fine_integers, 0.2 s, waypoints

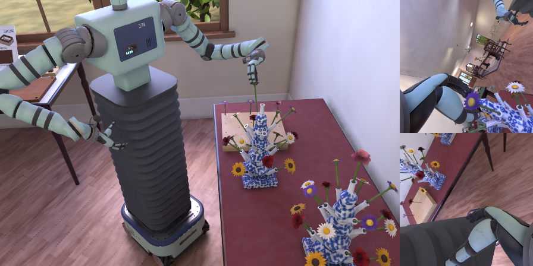R 122 -202 1001, -33 92 -22, 54 -1 -84, 81, tips 13 -10 103, 18 89 104, 3 90 105. L 407 330 1115, 48 -43 -76, -22 79 -58, 36, tips 12 -14 104, 20 -63 105, 5 -62 105. Base. Camera 1135 -684 1781, -59 54 -60, 71 70 -6
12219,-20209,100068,-16287,-7626,-1354,8060,1264,-1037,10329,1781,8898,10428,341,8962,10528,40733,32956,111531,-5046,25628,-7582,3586,1248,-1405,10425,1986,-6271,10528,527,-6233,10518,0,0,0

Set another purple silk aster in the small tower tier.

12204,-20211,100070,-16329,-7671,-1391,8060,1258,-1031,10331,1785,8896,10429,337,8961,10529,42091,31784,109541,-5122,25782,-7478,2129,1301,-2767,10234,1911,-5601,10406,522,-5560,10384,-6,-3,5
